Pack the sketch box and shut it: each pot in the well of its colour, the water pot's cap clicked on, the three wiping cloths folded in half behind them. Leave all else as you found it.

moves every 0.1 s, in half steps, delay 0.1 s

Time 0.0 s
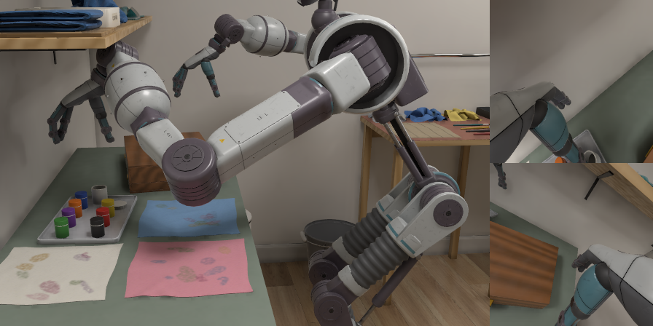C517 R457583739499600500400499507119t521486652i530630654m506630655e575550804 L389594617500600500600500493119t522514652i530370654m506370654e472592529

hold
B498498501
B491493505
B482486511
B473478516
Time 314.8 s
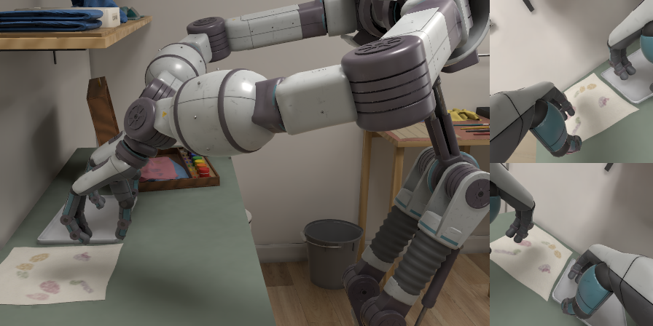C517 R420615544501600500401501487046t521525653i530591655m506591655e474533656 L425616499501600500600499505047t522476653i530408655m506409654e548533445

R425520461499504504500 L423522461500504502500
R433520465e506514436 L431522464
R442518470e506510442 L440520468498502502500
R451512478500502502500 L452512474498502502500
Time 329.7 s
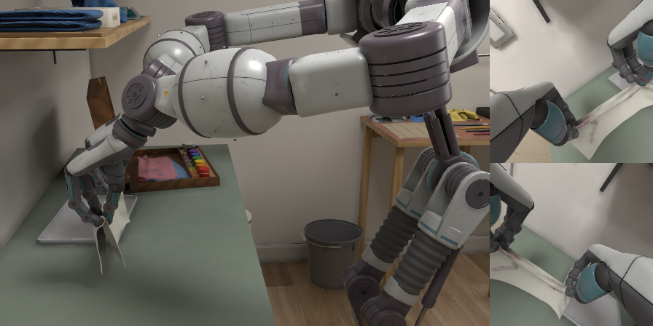C517 R428601541499600500401498487000t522552653i530570653m506561655e473527659 L433602496500600500600500505000t521457654i528440654m506442653e558526439

R555492550e503492557 L561494551500498498500
R550494567500496498500e504492572 L555496570500496498500
R545494582502496498500e510492587 L551494585500496498500
R533492597502496498500e516488598 L538490600500496500500
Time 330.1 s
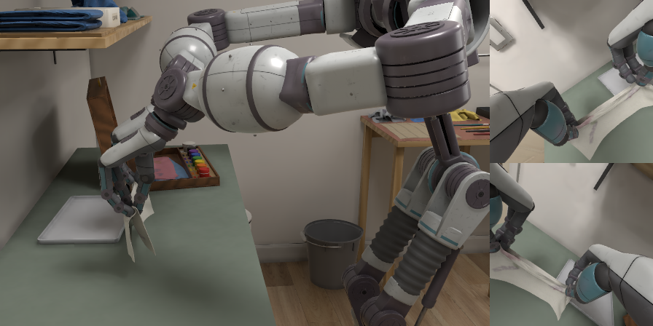C517 R438600554498600500401498484000t522552653i530570653m506561655e474526673 L445601509500600501600500507000t521457654i528440654m506442653e560526438

R522490603500496498500e522486603 L527490604500496500500
R515494606500496498500e527486608 L521496605500496498500
R511494605500496498500e531486606 L519494607498496498500
R511492605500496498500e538484604 L519492607500496498500
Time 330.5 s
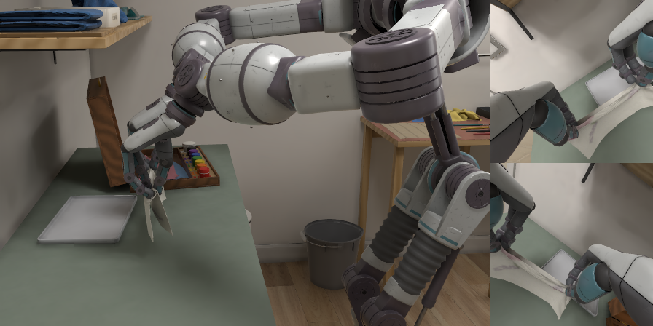C517 R442598575498600500402498481000t522552653i530570653m506561655e479523695 L450599530500600500599500510000t521457654i528440654m506442653e550530443

R513494606500496498500e543486606 L519494607500496500500
R513490606500496498500e548484601 L519492605500496500500
R513494604500496498500e552486600 L521494607500496500500
R511492603500496498500e559486597 L519492607500496500500
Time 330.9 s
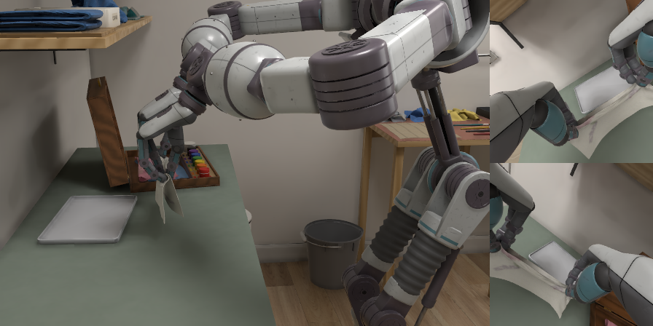C517 R444597597499600500402499478000t522552653i530570653m506561655e489520716 L454598552500600501599500513000t521457654i528440654m506442653e536534453

R511494605500496498500e564486594 L519494607498496498500
R511492605500496498500e570484593 L519492607498496498500
R513494606500496498500e574486589 L521494605500496500500
R511490603500496500500e579484586 L517490606500496500500
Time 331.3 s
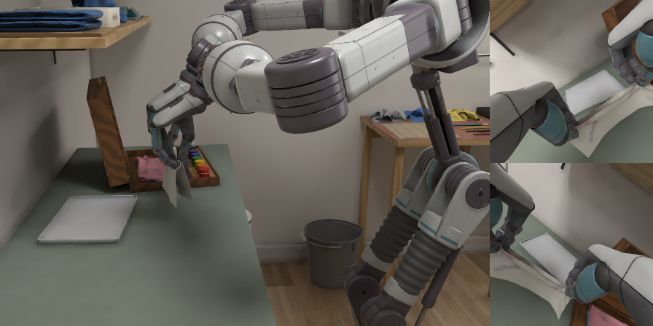C517 R446595618499600500403499475000t522552653i530570653m506561655e503517735 L458596573500600501599500516000t521457654i528440654m506442653e521538467

R511494603500496500500e582488580 L517496606498496500500
R507494605500496500500e585488575 L511494605498496500500
R503496606500496498500e586488569 L507496607500496500500
R498496601e581488560 L501496604
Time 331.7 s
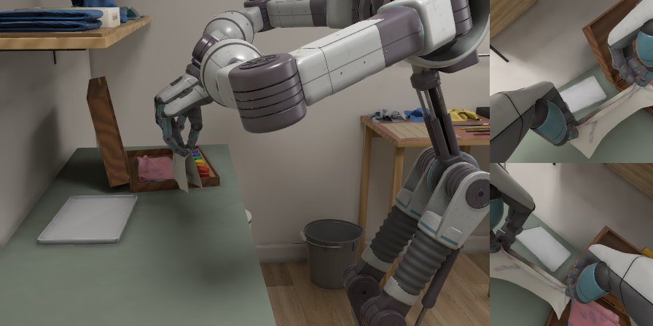C517 R448594640499600500404499473000t522552653i530570653m506561655e520515751 L461595595500600500598500519000t521457654i528440654m506442653e507542485

R494498598e578490553 L500498599
R490498596e575494547 L494498596
R488498595500500500500e572494540 L490498596
R486500595e571494538 L486498595
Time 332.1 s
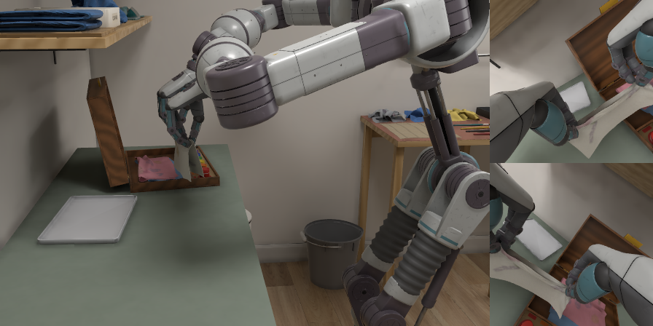C517 R446593659500600500404500472000t522552653i530570653m506561655e535513761 L460595615501600500598499520000t521457654i528440654m506442653e497544505

R484502597e564496531 L484500595
R484504597e559498526 L484504597
R482502594e555494523 L482502594
R484504586 L484504586
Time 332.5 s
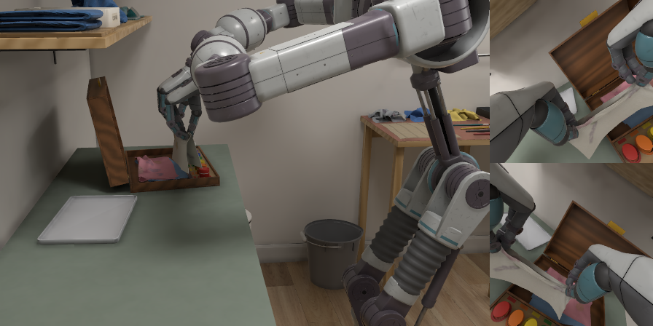C517 R443594679500600500404500472000t522552653i530570653m506561655e548512766 L456595635501600500598499520000t521457654i528440654m506442653e491545524

R485504577 L483506576
R487508569 L485508568e491502567
R483508564 L485508564e494498564
R484510562 L486508562e496498560
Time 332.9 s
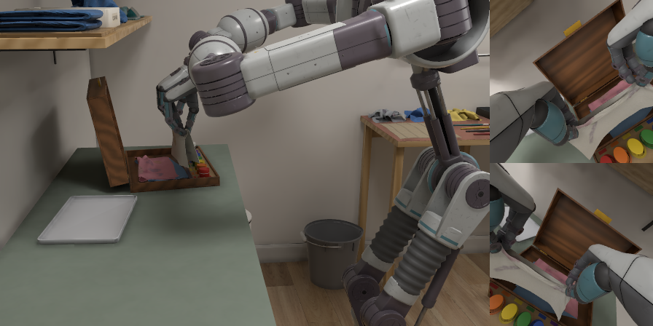C517 R440595694500600500404500472000t522552653i530570653m506561655e554512769 L453596649501600500598499520000t521457654i528440654m506442653e489546539

R486510559 L486510559e499502557
R490510551 L488510551e498502548
R489506543 L491508543
R490504535 L492506533
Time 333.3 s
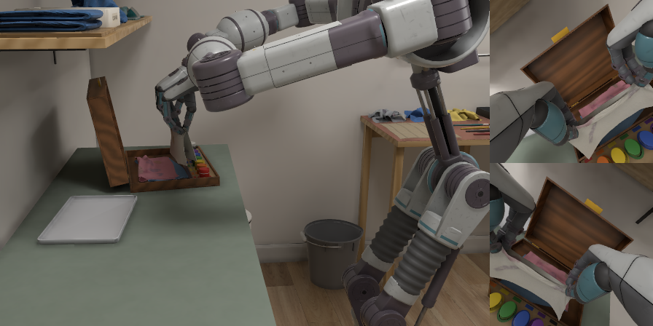C517 R437597705500600500404500472000t522552653i530570653m506561655e557512770 L451598660501600500598499520000t521457654i528440654m506442653e488546550

R493502527 L494504525
R497504518 L495504515
R498502510 L498502510
R497502504 L499500506
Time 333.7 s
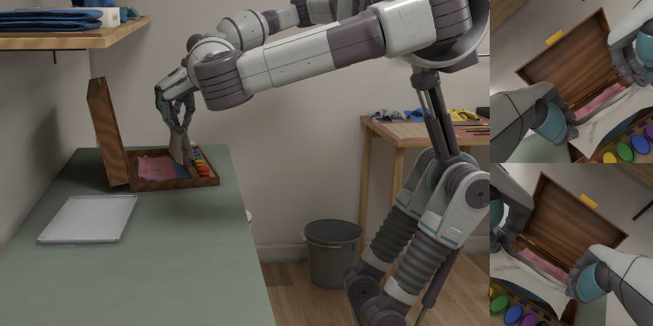C517 R436598709500600500404500472000t522552653i530570653m506561655e558512770 L450599664501600500598499520000t521457654i528440654m506442653e489546554

hold
R500500500
hold
hold
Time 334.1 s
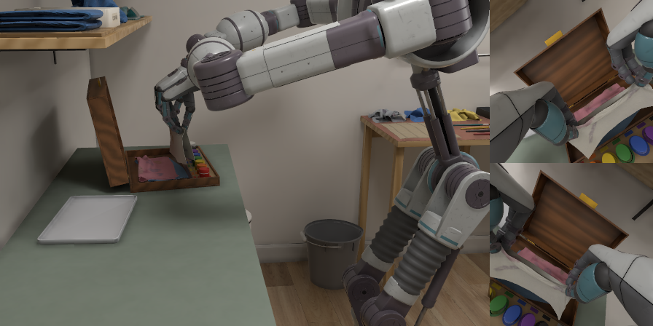C517 R436598709500600500404500472000t522552653i530570653m506561655e558512770 L449599665501600500598499520000t521457654i528440654m506442653e489546554

hold
hold
hold
hold
